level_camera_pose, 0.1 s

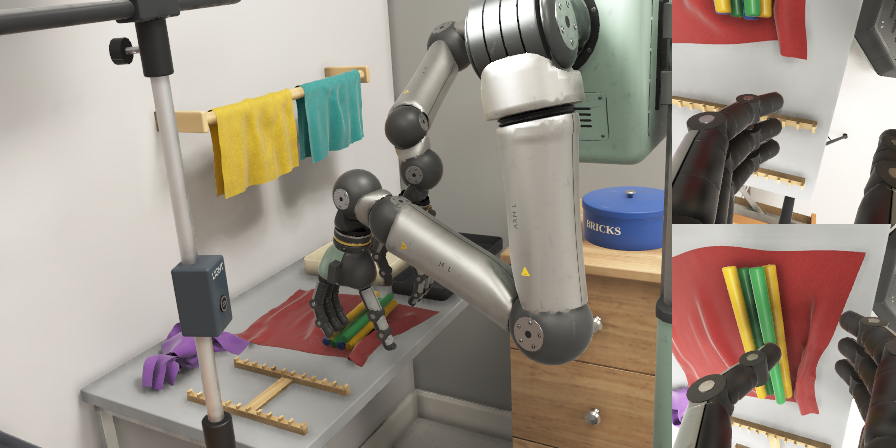R 60 546 1309, -26 95 16, 81 30 -50, 47, tips 0 -12 145, 23 53 149, 0 53 148, -23 53 149. L -40 533 1111, -19 98 11, 82 22 -53, 80, tips 0 89 138, 23 -10 147, 0 -9 147, -23 -10 147. Base. Camera 1393, -3 31 95, 100 9 0
R515636577474595516581530450047t500500500i500500500m500500500r500500500 L490633528481598511582522447080t500500500i500500500m500500500r500500500 B500500500

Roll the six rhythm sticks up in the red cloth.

R520637579469593520579537450050i500504499m500503500r500504499 L495635536476596515581528448081t500501499
